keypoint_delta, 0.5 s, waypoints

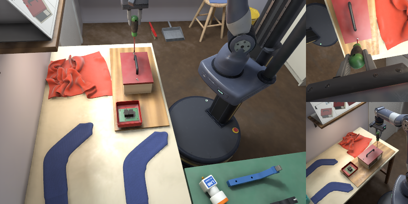R -40 556 870, 1 100 -1, -97 1 -23, 32. Base. Camera 843, 6 80 60, 100 -8 0

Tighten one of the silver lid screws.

R500504500456500509542499496 B500500500
